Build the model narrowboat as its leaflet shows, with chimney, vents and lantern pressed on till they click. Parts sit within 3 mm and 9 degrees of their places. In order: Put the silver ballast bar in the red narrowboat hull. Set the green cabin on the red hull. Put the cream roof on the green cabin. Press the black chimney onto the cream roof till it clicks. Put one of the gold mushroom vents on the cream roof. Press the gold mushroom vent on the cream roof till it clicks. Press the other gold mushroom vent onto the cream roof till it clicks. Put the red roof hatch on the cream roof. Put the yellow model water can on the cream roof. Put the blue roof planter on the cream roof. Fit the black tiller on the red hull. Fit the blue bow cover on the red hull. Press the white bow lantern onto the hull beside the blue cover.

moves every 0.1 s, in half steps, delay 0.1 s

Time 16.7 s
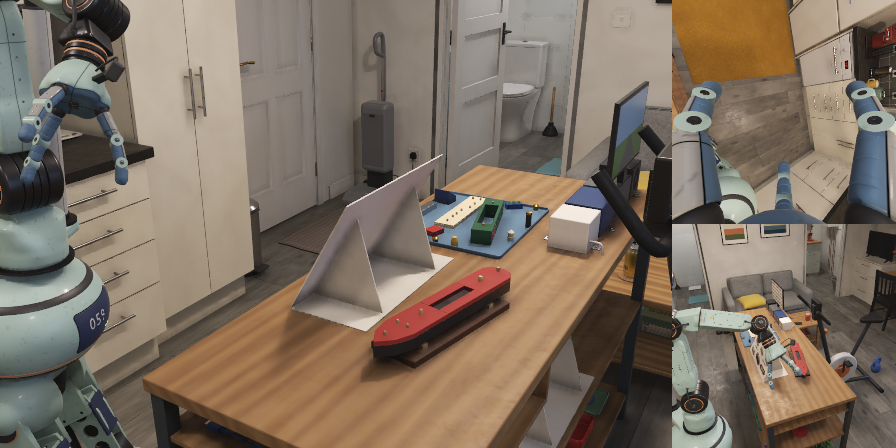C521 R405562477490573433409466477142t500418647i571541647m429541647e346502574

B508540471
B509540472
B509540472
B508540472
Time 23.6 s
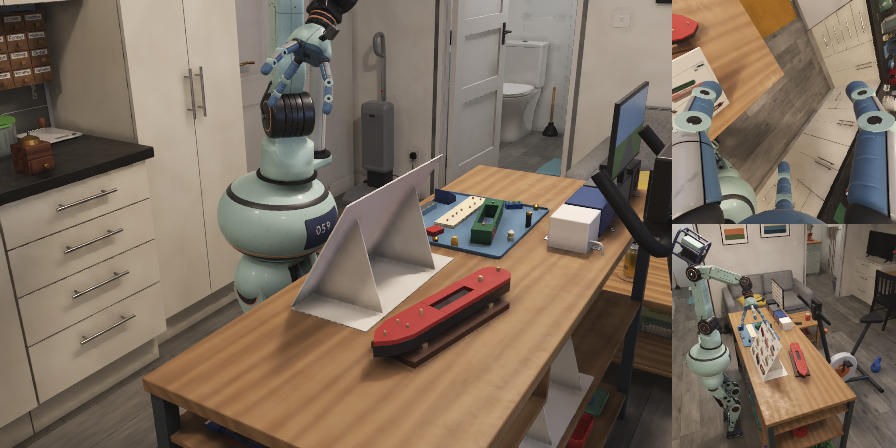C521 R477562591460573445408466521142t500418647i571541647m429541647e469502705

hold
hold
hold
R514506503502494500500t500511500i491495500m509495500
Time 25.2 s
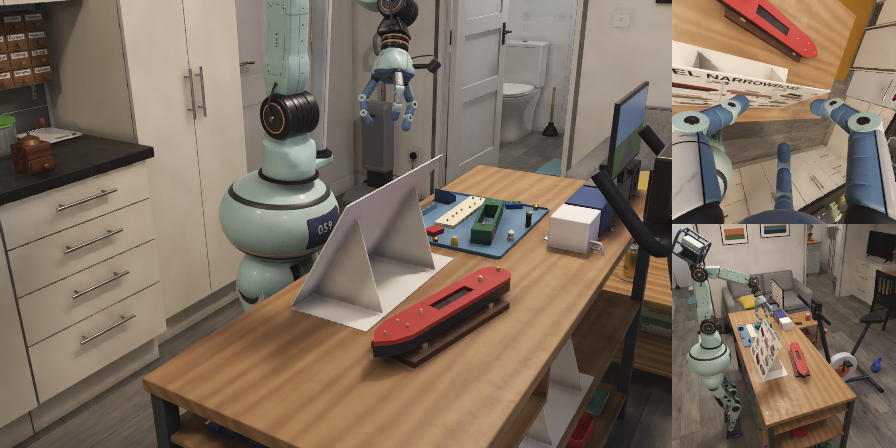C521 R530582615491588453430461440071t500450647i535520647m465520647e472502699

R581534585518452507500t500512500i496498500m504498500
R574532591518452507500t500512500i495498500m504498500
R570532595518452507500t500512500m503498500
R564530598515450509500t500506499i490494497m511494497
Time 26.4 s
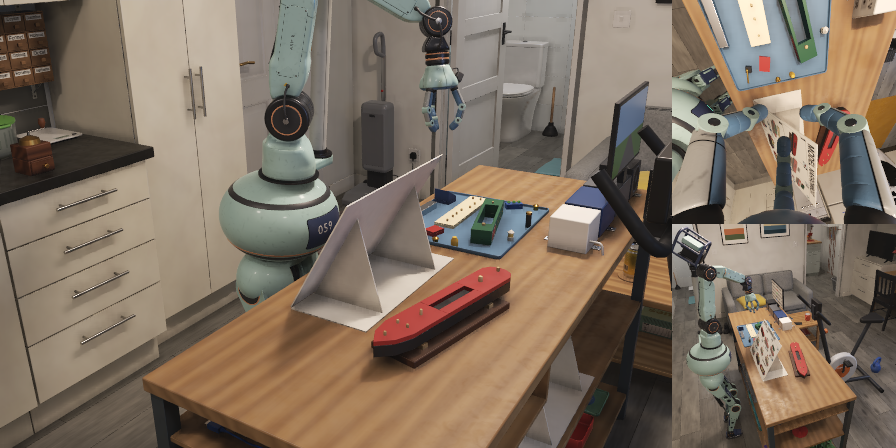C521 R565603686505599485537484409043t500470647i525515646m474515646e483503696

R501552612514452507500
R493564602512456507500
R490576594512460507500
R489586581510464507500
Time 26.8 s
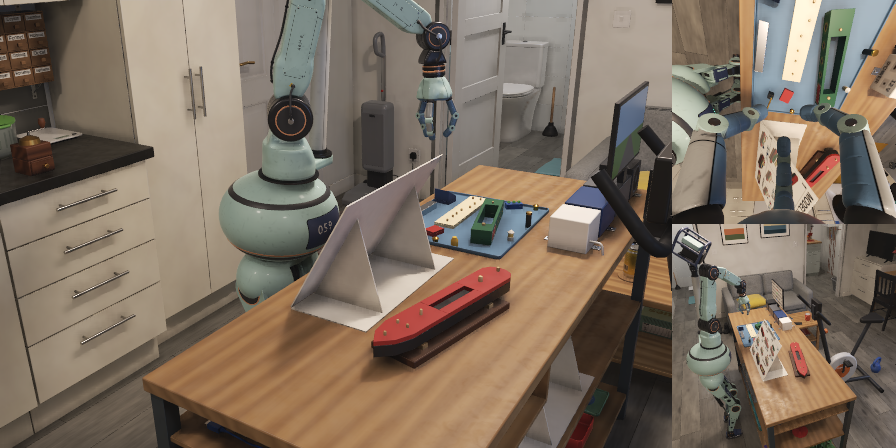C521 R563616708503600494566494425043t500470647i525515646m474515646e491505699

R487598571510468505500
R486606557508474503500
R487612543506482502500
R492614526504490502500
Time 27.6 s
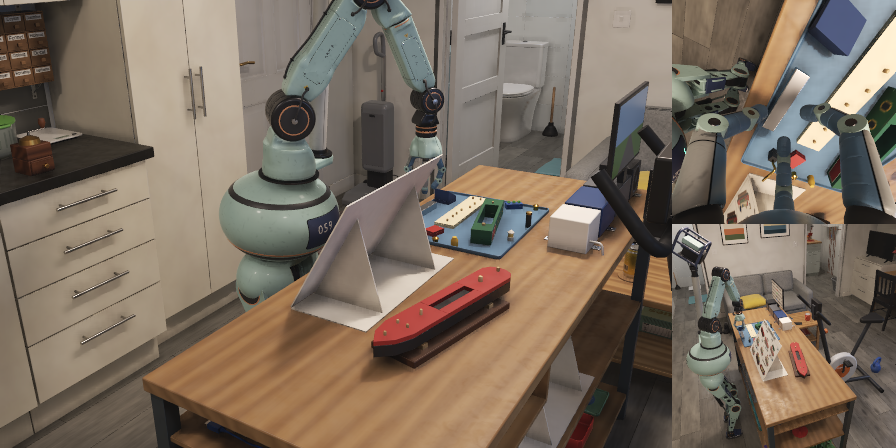C521 R560657723500600500581500442043t500470647i525515646m474515646e519517708

R498526498
R500512500
hold
hold
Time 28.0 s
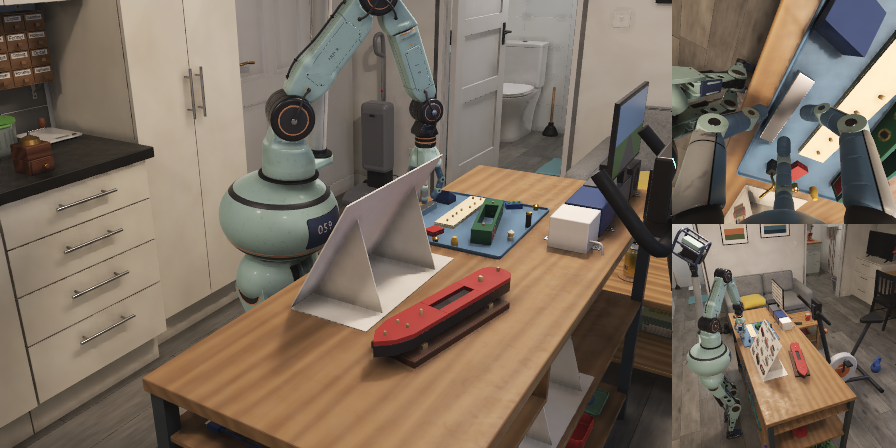C521 R560663723500600500581500441043t500470647i525515646m474515646e525521710

hold
R502506494
R505512490
R507516490
R504516494
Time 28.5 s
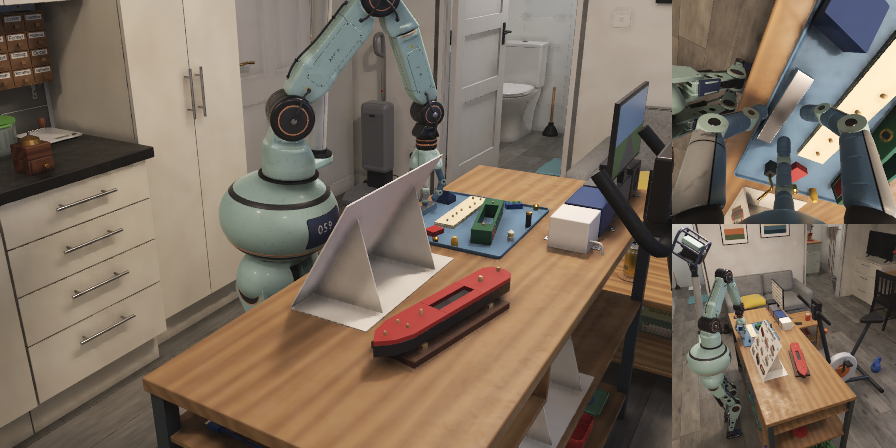C521 R561664722500600500581500441043t500470647i525515646m474515646e526522709

R502520496
R500524498
R500520500
R500512502
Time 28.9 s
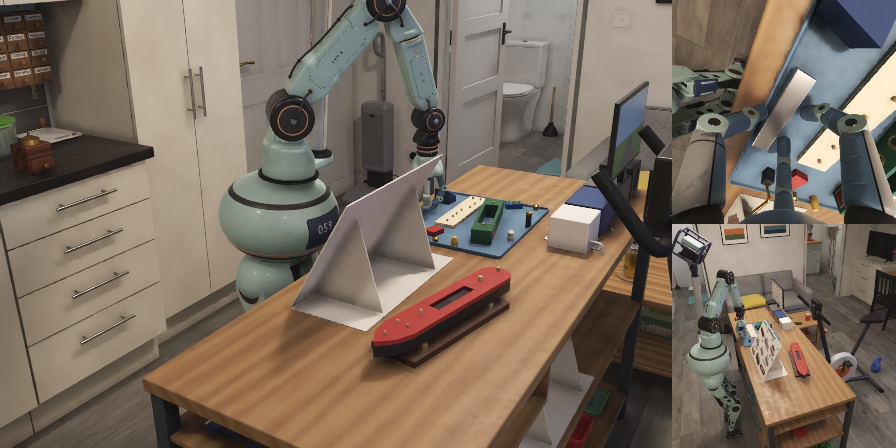C521 R561669721500600500581500442043t500470647i525515646m474515646e530525709

R500506500
hold
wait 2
Rt500508500i495497501m505498501
hold
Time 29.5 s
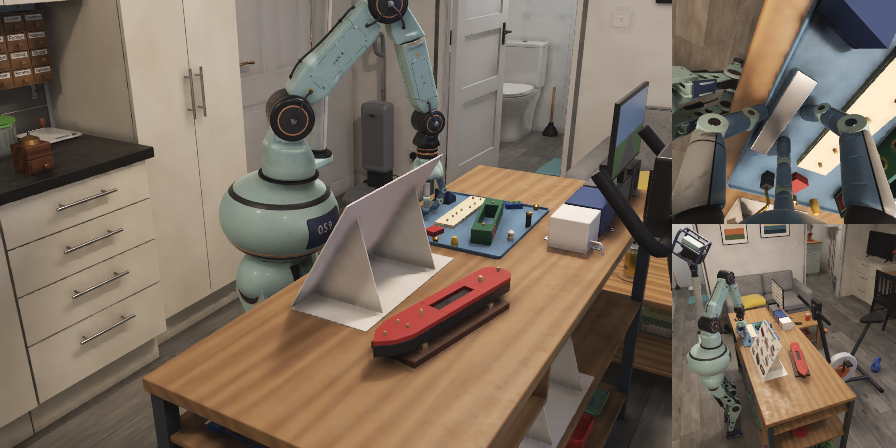C521 R561670721500600500581500441043t500471647i525515646m474515646e531526710

Rt500509499i495497500m505497500
Rt500510499i496497500m505497500
Ri496497499
Rt500511498i494495499m506496499
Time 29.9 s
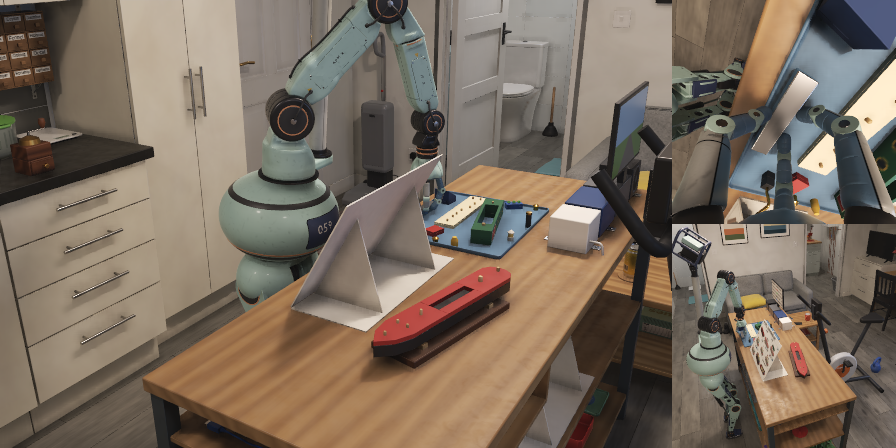C521 R561670721500600500581500441032t500476648i520513647m479513647e531526710

Rt500514495i493494497m507494497
Rt500517492i493492496m507492496
Rt500518492i494491496m506491496
Rt500518492i496489496m504489496
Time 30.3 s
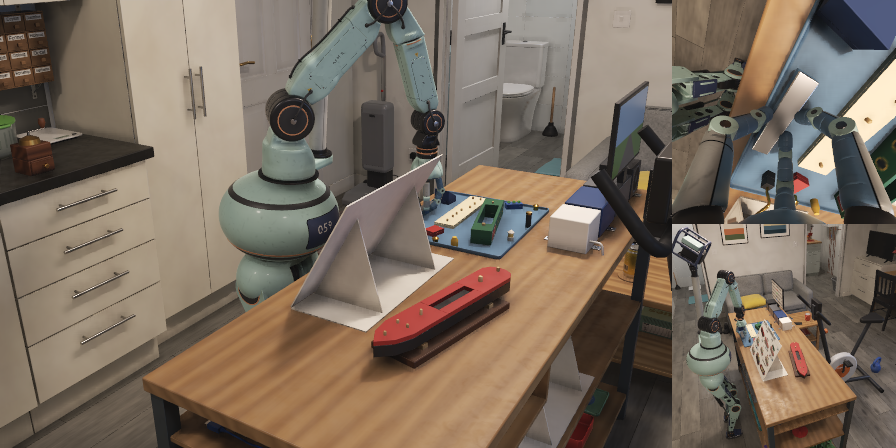C521 R561670721500600500581500442027t500478648i517512647m483513647e531526710

hold
hold
R502494500
R502486500
R500476500
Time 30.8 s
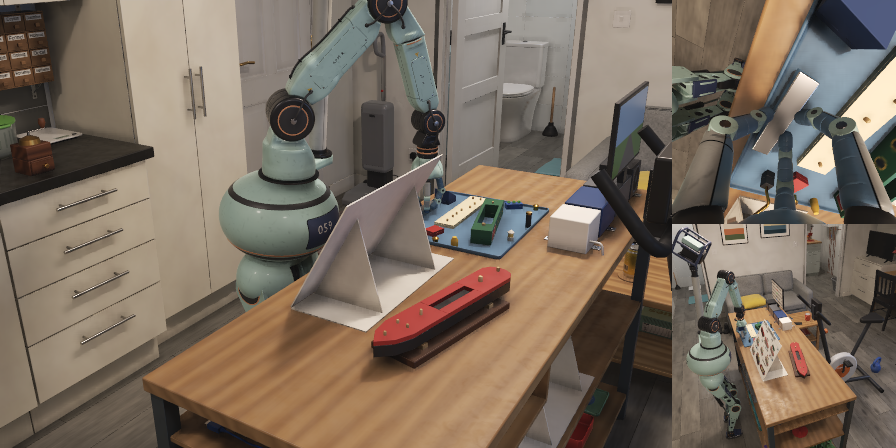C521 R561669721500600500581500441027t500478648i517512647m483512647e531526710

R498468500
R498474500
hold
hold
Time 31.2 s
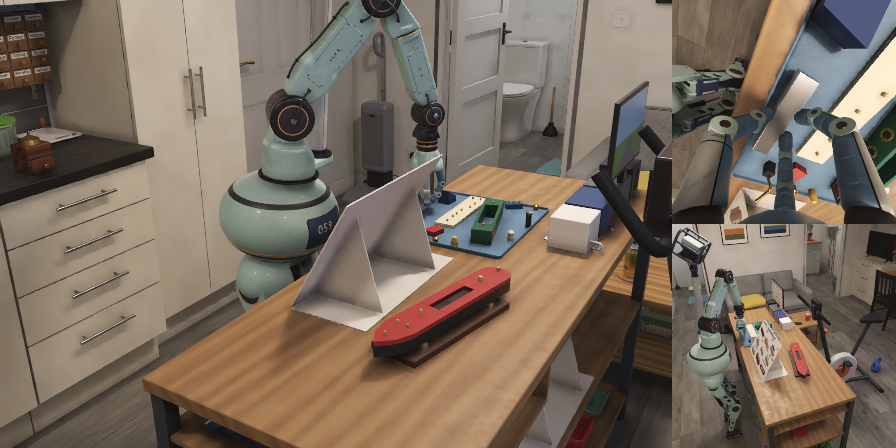C521 R561665721500600500581500441027t500478648i517512647m483512647e526523709

hold
hold
R505486490
R512474477
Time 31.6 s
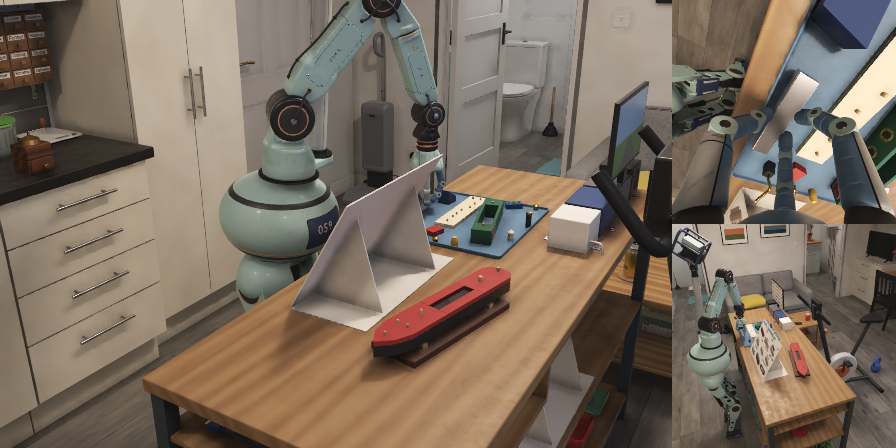C521 R561665721500600500581500442027t500478648i517512647m483512647e527523709

R519462455503500490500
R526456436505500480500
R531450416501500484500
R537446400499502492500
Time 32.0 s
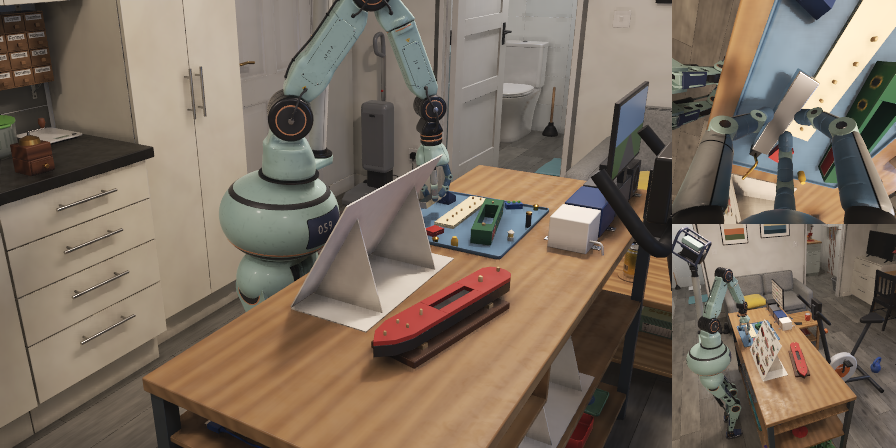C521 R566657710509600503581494442027t500478648i517512647m483512647e521518702

R539450390496504496500
R537458386494504498500
R534464384494504500500
R532468382496504502500
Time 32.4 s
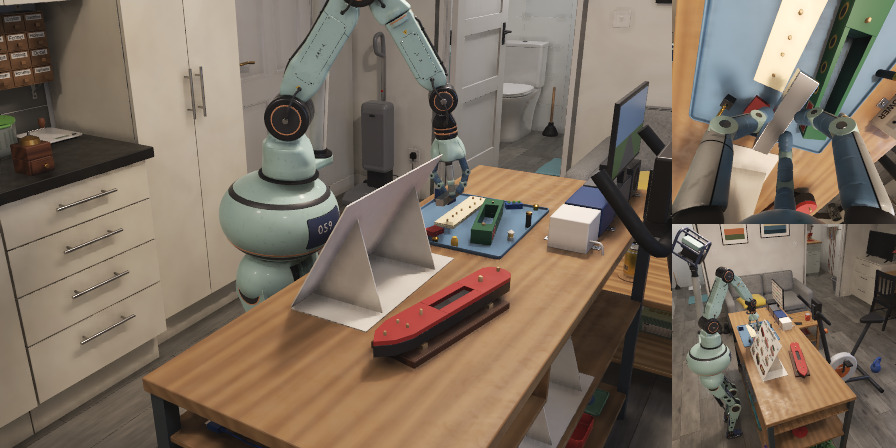C521 R575646683512599500579490440027t500478648i517512647m483512647e515515690

R532472380496504502500
R528476380494504502500
R522478377494506500500
R514482379494506500500
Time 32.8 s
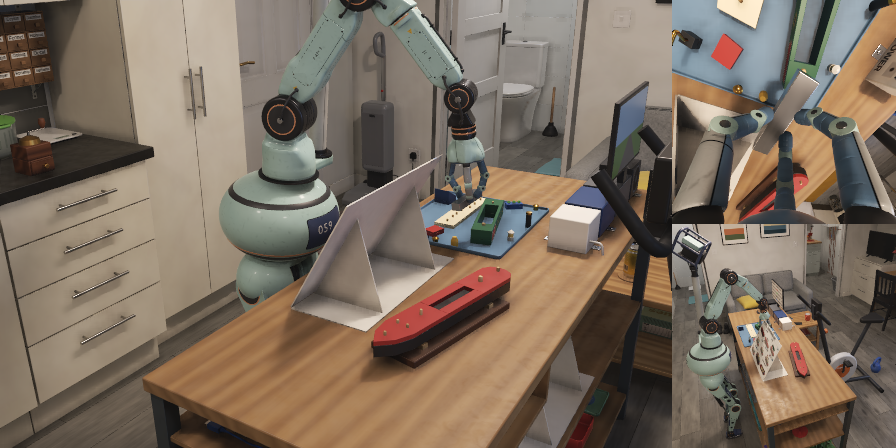C521 R582641657511599497577490437027t500478648i517512647m483512647e516518680

R504486376491504491500
R494490375483504483500
R484494377478506475500
R478500380474506474500
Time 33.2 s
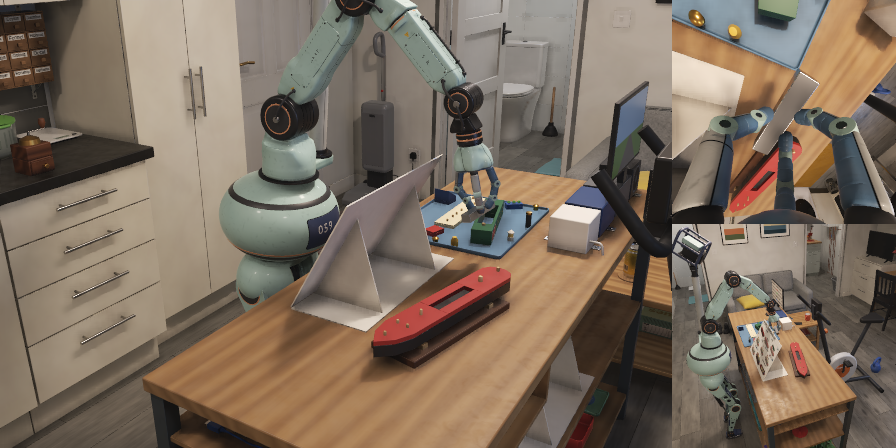C521 R581639629522597487573475436027t500478648i517512647m483512647e514519672

R470502380475506482500
R466506382482506493500
R462508381488506499500
R459510383492506505500
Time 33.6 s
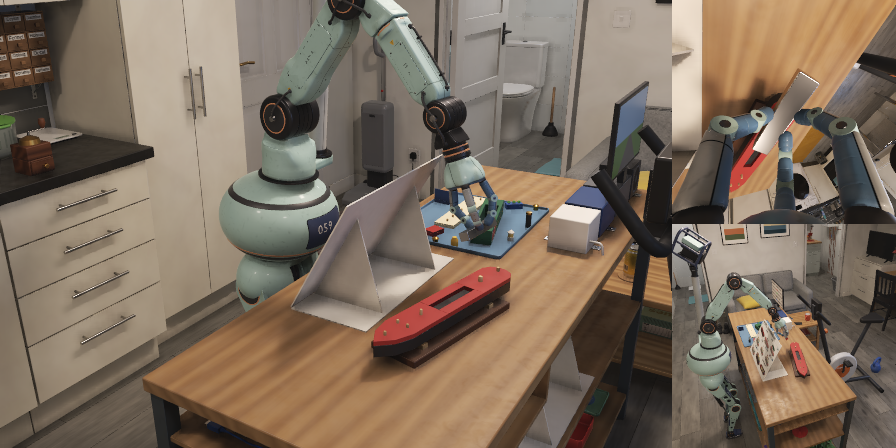C521 R576640606529592474568462438027t500478648i517512647m483512647e511521665

R458510381499506512500
R457512385509506519500
R460514399517504523500
R464514413522502525500
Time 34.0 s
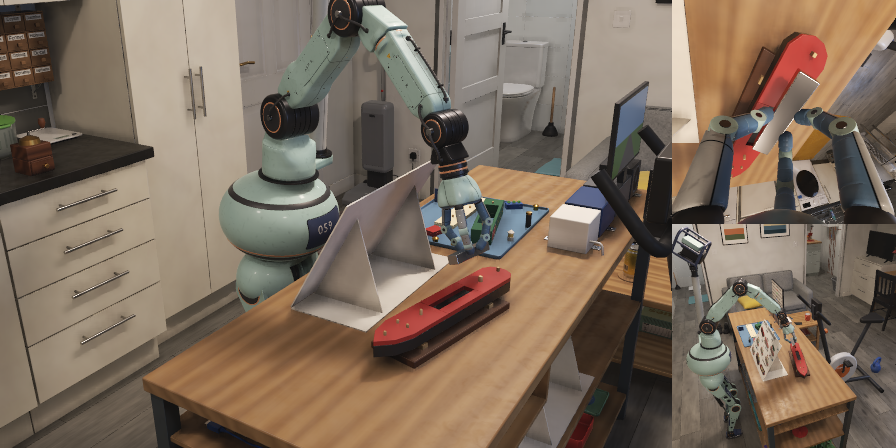C521 R566643581518596477569471434027t500478648i517512647m483512647e512529652

R469514428525502522500
R472514440523502516500
R477512454519500511500
R484512467513500509500
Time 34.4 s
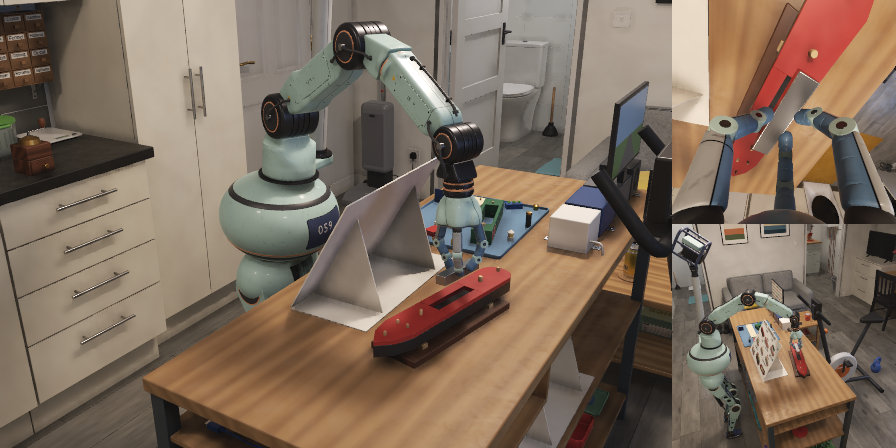C521 R559647566503600495571494430027t500478648i517512647m483512647e514545637

R491514481506500504500
R496514494
R498506498
hold
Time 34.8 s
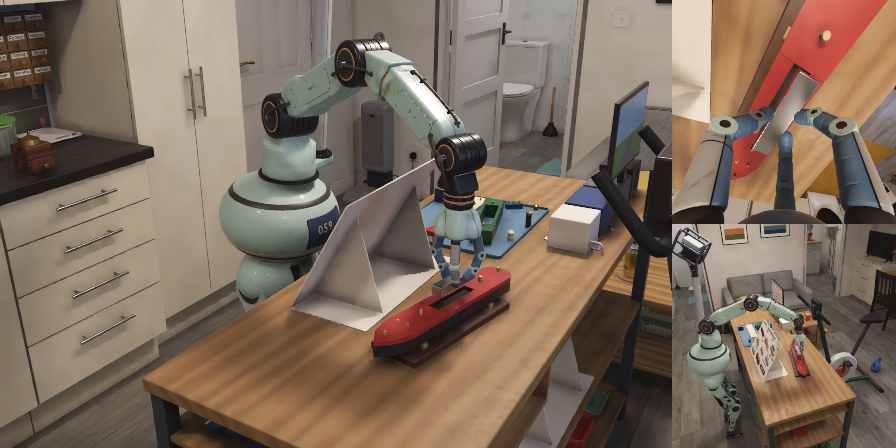C521 R557650563500600500571500430027t500478648i517512647m483512647e514553631

R500498500
hold
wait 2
R500508502498500504500
R500518504496502506500
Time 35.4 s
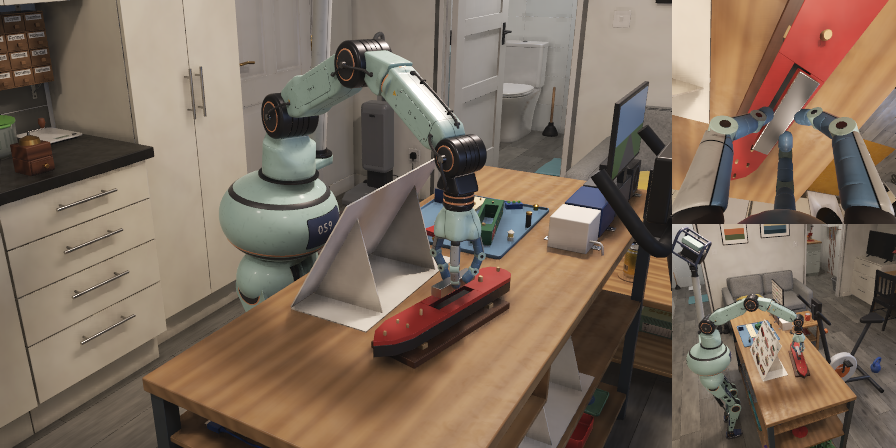C521 R557651563499600499571500430027t500478648i517512647m483512647e515554631

R500520504496502504500
R500512502496500504500
R500508500
R500508502
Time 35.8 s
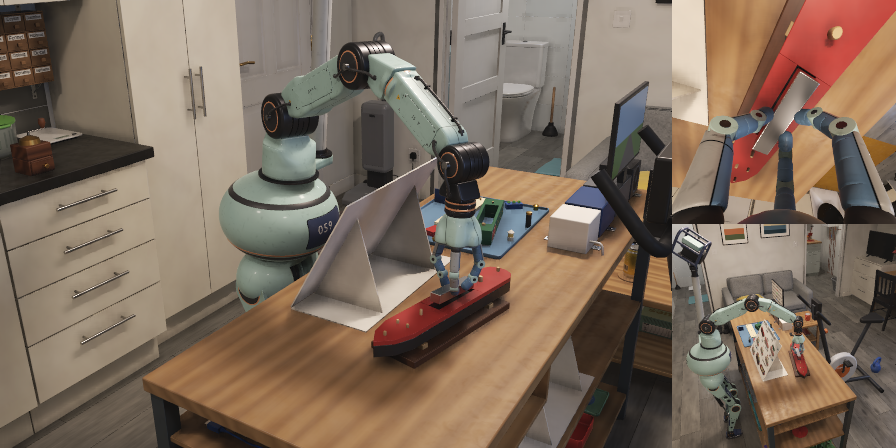C521 R557655563496600496571500430027t500478648i517512647m483512647e516554631

R500506502
R500502502502500498500
R500502500504500496500
R498504498504500496500
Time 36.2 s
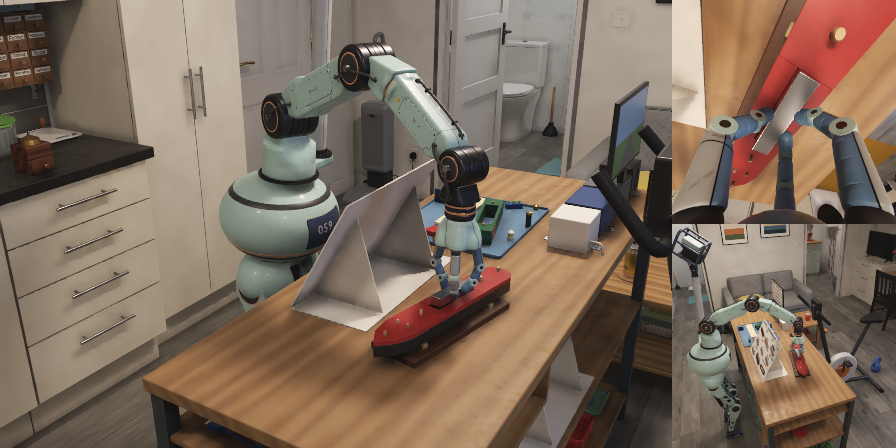C521 R557657563498600497571500430027t500478648i517512647m483512647e516556631

R498506500504500496500
R500508500504500496500
R500506500
R500504500
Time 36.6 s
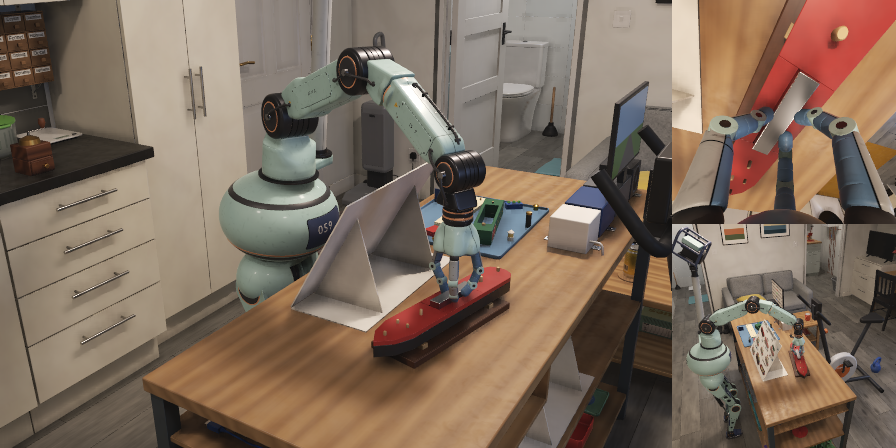C521 R557659563500600500571500429027t500478648i517512647m483512647e515557629

R500502500
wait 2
R500504500t500509496i498495498m502495498
R500502500t500499500i499500500m501500500
R500500500t500498500i502501500m498501500
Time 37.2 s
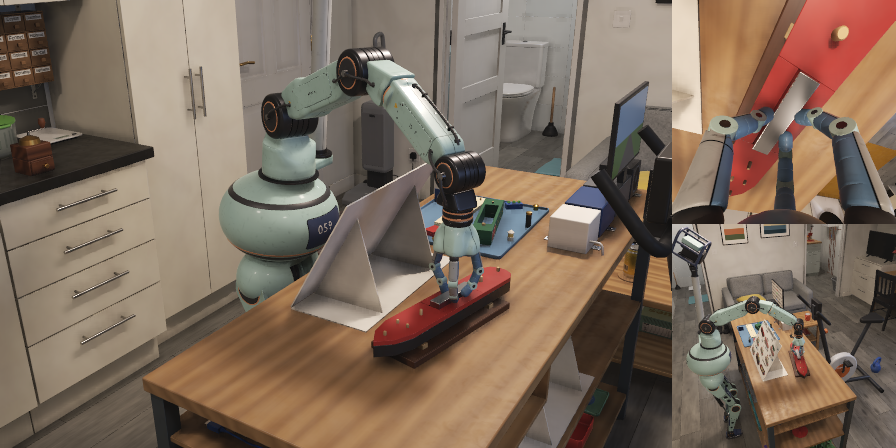C521 R557659563500600500571500429027t500478648i517513647m483513647e515558629

R500498500t500495500i504501500m496501500
Rt500490500i509503500m491503500
Rt500492499i510502499m490502499
Rt500497499i508501499
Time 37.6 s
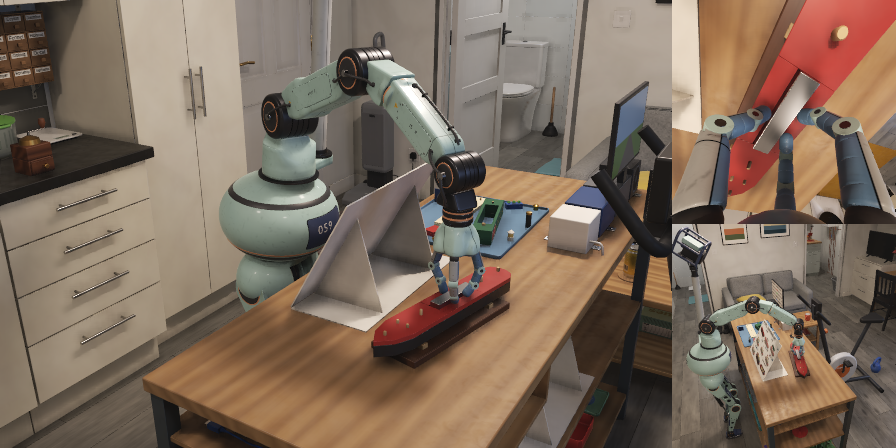C521 R557659563500600500571500429041t500470648i523516647m477516647e515557629

Ri502499500m498499500
R500498500t500495500i505502501m495502501
R502488502498500498500t500482500i515508501m486508501
R504476506494500498500t500482500i515509500m485509500
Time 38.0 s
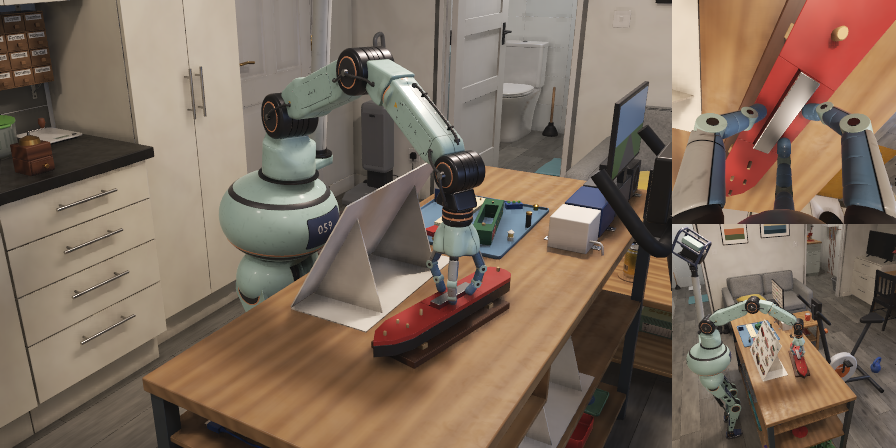C521 R557659563500600500571500429049t500468647i528516647m472516647e515557629

R509470519488498495500
R518468531483498491500
R529464550475494484500i502501500
R536464564469490480500
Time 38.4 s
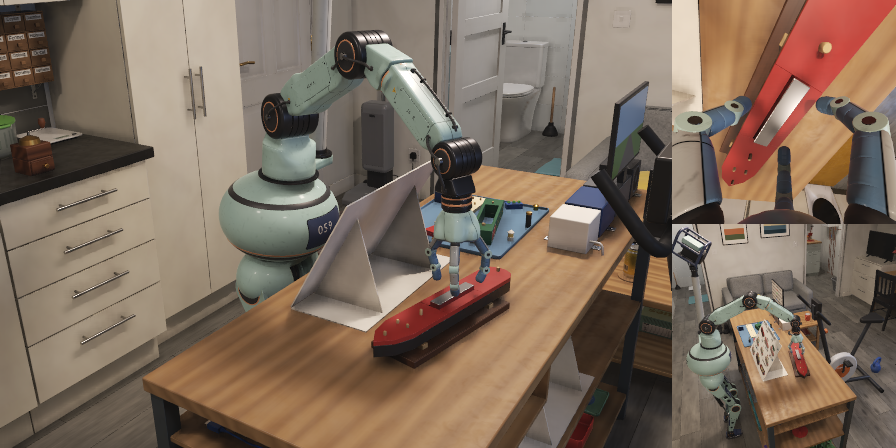C521 R559653567504600492571491431083t500450647i542525647m458525647e514547635

R541466581467482478500
R544472591467472478500
R550478601473464484500
R553482608480458493500
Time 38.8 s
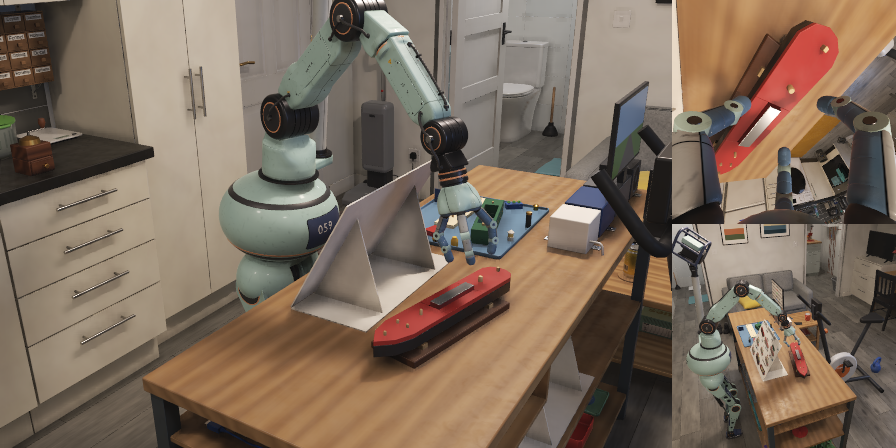C521 R570645586526591468578461450084t500450647i543525647m457525647e512526655

R555486610490456503500
R555490612499454512500
R553496612511454523500
R551498614516454531500
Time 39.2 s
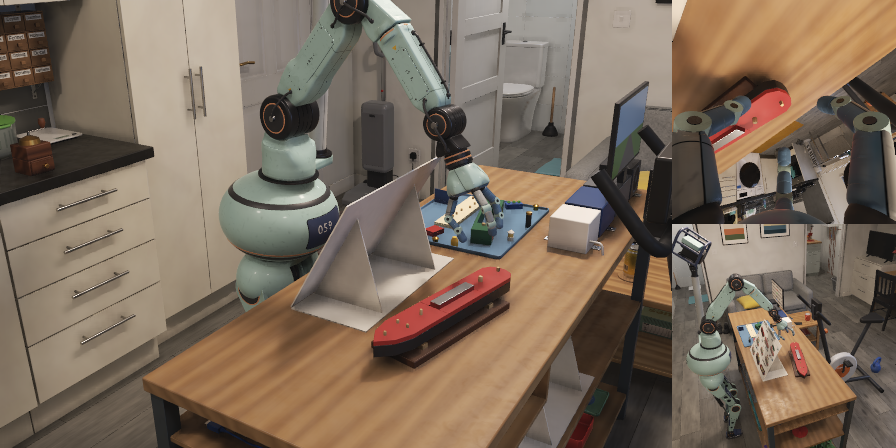C521 R581642610532591473591463481084t500450647i543525647m457525647e515522666

R543502613514456527500
R539506617507454516500
R532510620503452508500
R526514620500454504500
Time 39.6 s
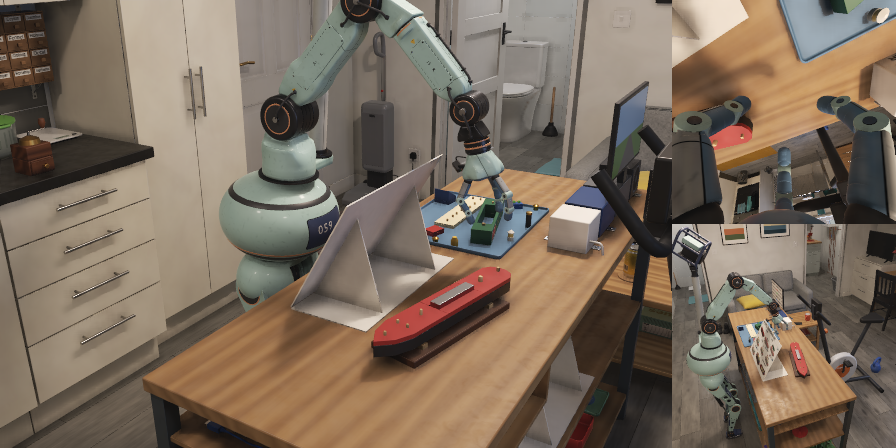C521 R590643636522597488597479513084t500450647i543525647m457525647e520522674

R522520620498454502500
R520522620498454502500
R518526621500454502500
R516528621500458504500
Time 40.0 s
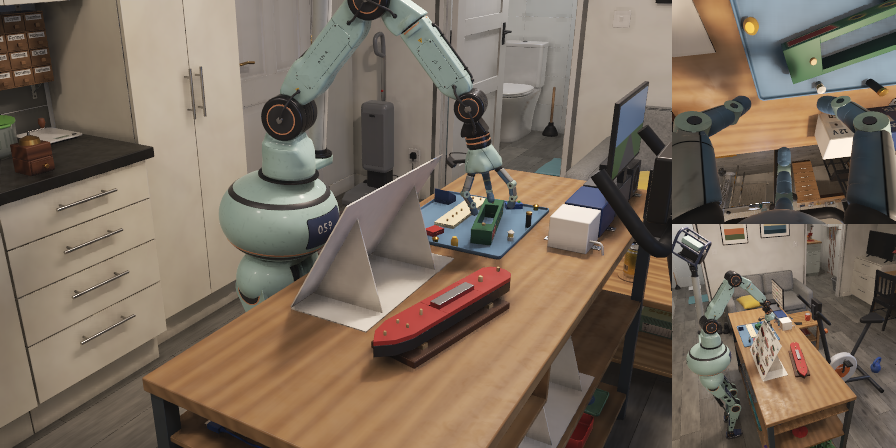C521 R595647663524597494587482546084t500450647i543525647m457525647e524522683

R515530613503468518500
R513534607504476532500
R511536585504486532500
R508534567502494524500
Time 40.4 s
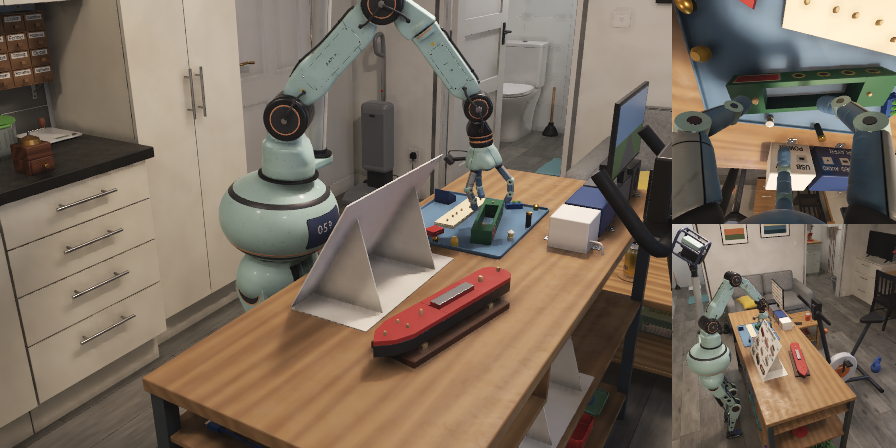C521 R597653684511599499577492563084t500450647i543525647m457525647e531527690

R502526538501498514500
R501518514
R500510502
R500504500
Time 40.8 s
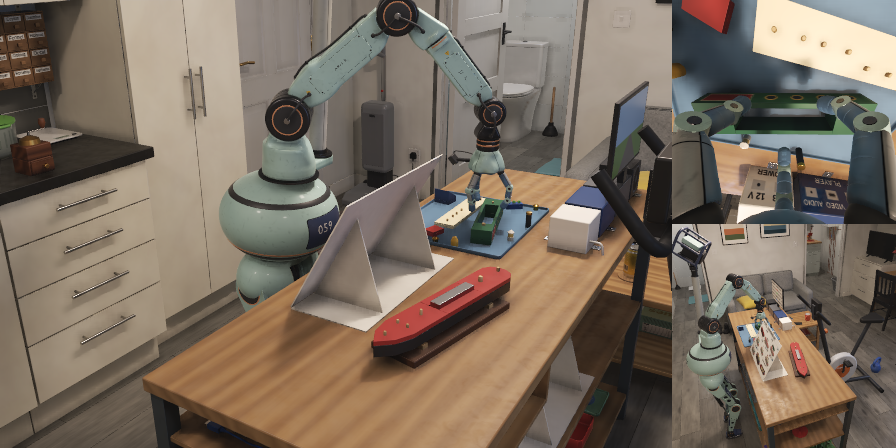C521 R597659694499600499576501565084t500450647i543525647m457525647e538533694

hold
hold
R500506498
R500514498
R502522500
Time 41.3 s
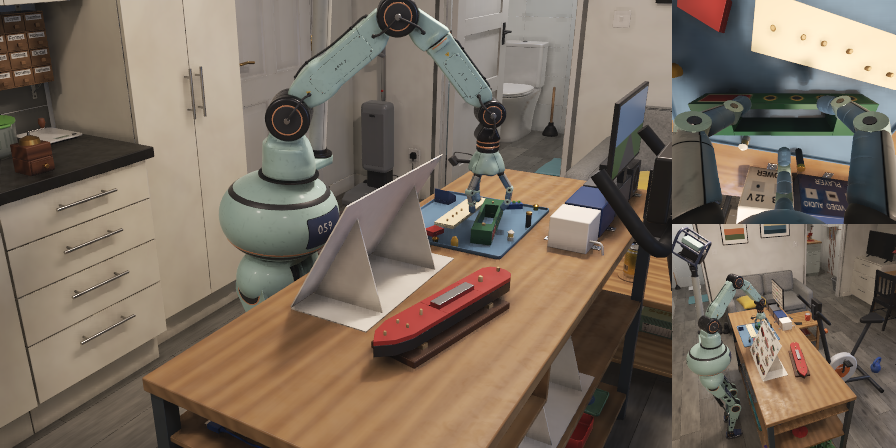C521 R597660694499600500576501565084t500450647i543525647m457525647e538533694

R502528500
R500530500
R498528500
R500520500
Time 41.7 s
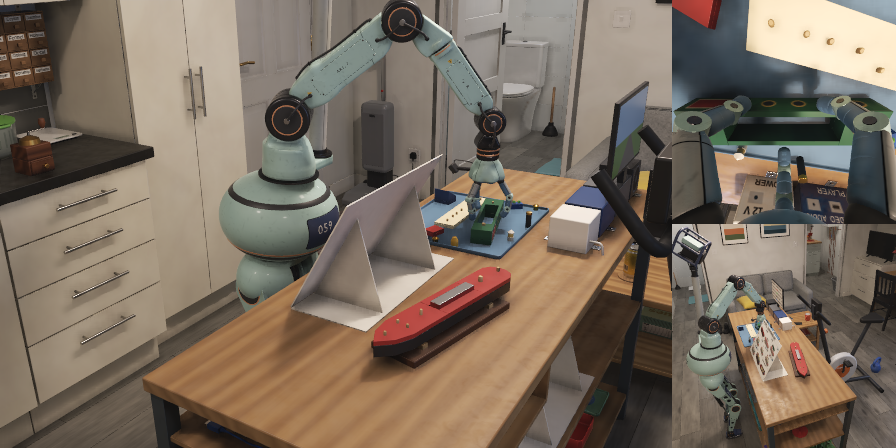C521 R598665694499600500576501565084t500450647i543525647m457525647e541537694

R500514500
hold
hold
hold
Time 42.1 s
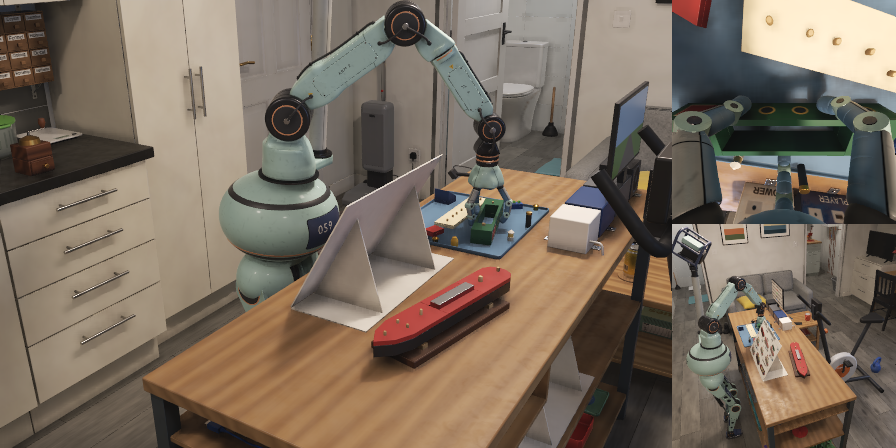C521 R598669694499600500576501565084t500450647i543525647m457525647e542539694

Rt500507500i494497500m511494500
hold
Ri495497500
Rt500503500i496498500m511493499
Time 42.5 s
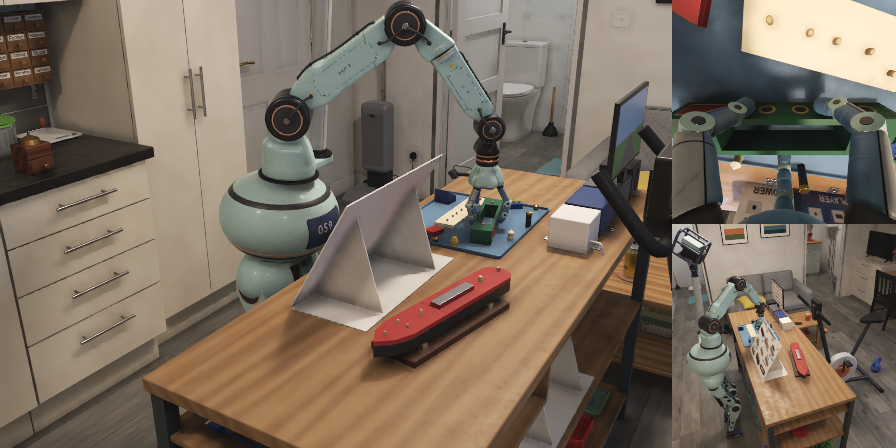C521 R598669694500600500576501565073t500455647i539522647m463522647e542539694

Rt500505499i495497499m513492498
Rt500506499i493497499
Rt500508498i492498498m512492498
Rt500509498i492500498
Rt500509498i492502498
hold
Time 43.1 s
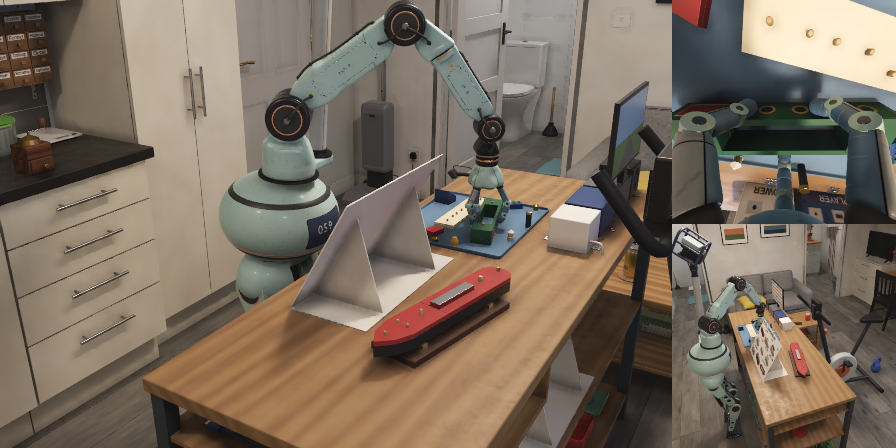C521 R597668694500600500576501565069t500457646i537519646m462522648e542539694

hold
R502494500
R502486500
R500476500
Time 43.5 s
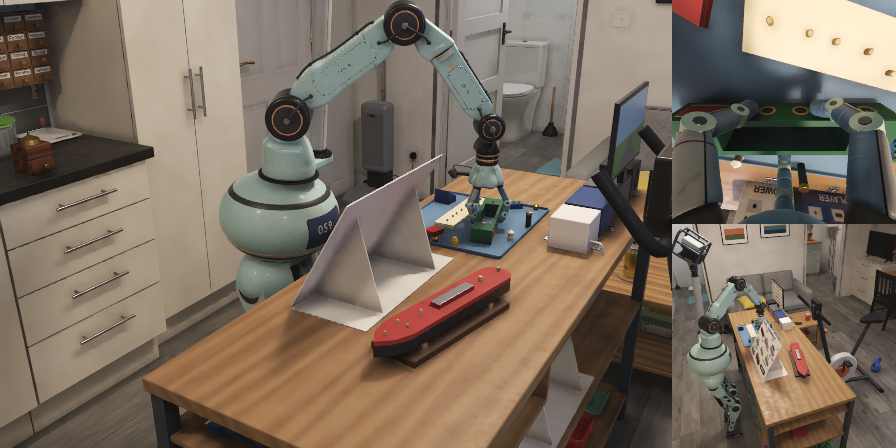C521 R598667694499600500576501565069t500459646i536520645m462523648e542538694

R500470500
R500478500
hold
hold
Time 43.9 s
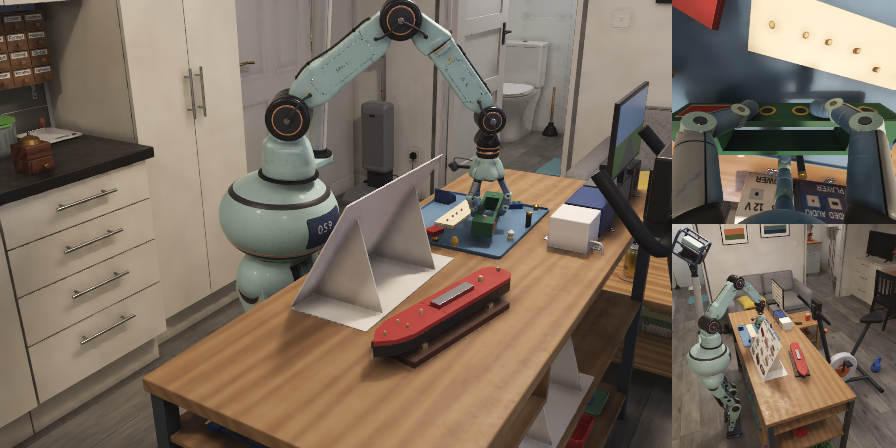C521 R598663694500600500576501565069t500459646i536520645m462523648e540535694

hold
R499486490501500492500
R498472476501502484500
R495458456502510474500
R492450437502520466500
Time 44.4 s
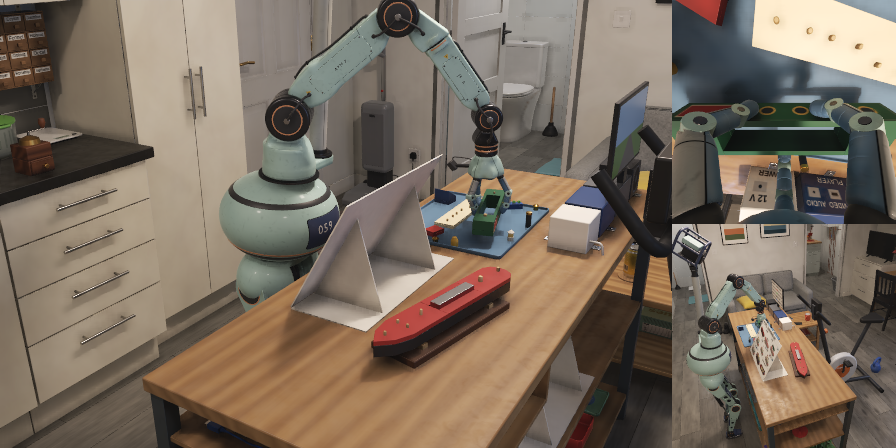C521 R598660691505600500576496565069t500459646i536520645m462523648e537532693

R489446423500536464500
R488450413502552468500
R487462417508560476500
R487470421511564483500
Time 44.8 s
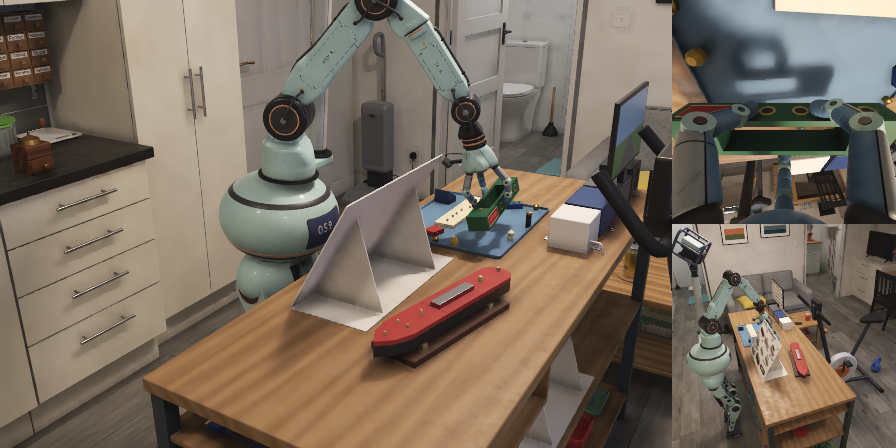C521 R596650675530595497586475543068t500459646i536520645m462523648e524522687

R487476425513566489500
R485480427515566491500
R487482427517564491500
R487482427517562489500
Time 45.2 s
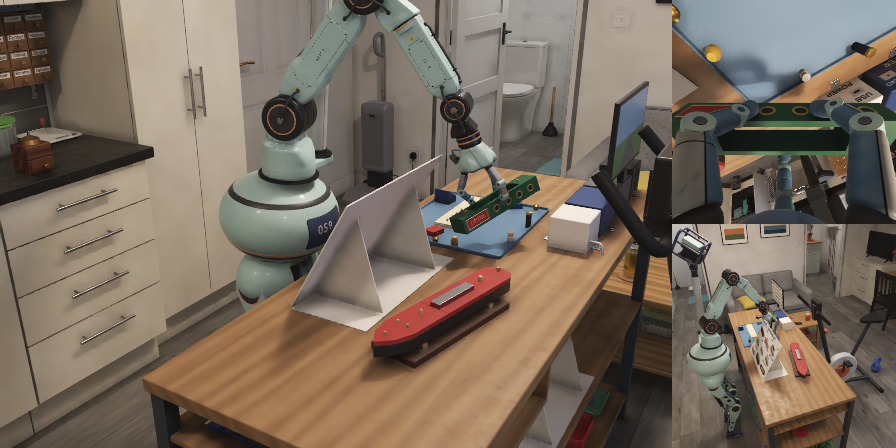C521 R594644659536593490593463494068t500459646i536520645m462523648e518519682

R485482425515564487500
R485484427515562487500
R485486425517564487500
R485486425517564489500
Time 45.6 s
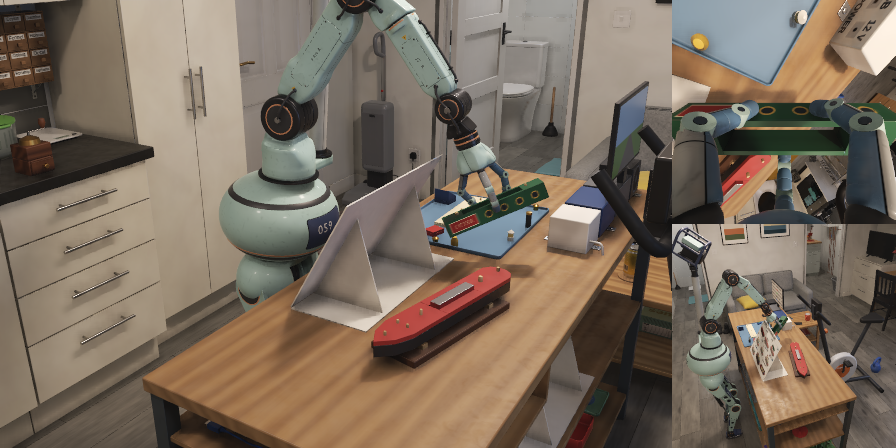C521 R591640642538591484575459448068t500459646i536520645m462523648e515518677

R483486425517564489500
R483486427517562489500
R483488425519564489500
R483488427517562487500
